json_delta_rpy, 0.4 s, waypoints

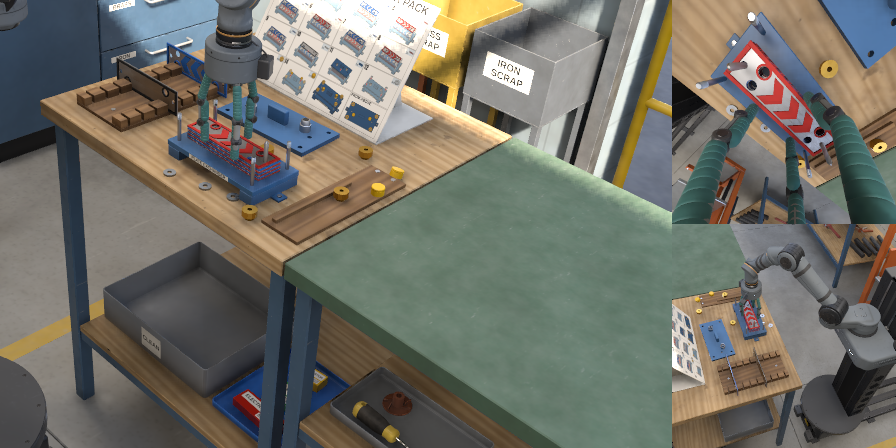R 484 -347 931, -1 0 -100, 100 1 -1, 80. Base. Camera -554 -1477 1812, 64 52 -57, 68 -73 10

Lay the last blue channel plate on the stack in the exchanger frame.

{"arm": {"position": {"x": -0.1, "y": 0.1, "z": -0.3}, "rotation": {"roll": -0.1, "pitch": -0.1, "yaw": 0.1}, "grip": 0.70}, "base": {"forward": -0.1, "left": 0.0, "turn_left": 0.0}}
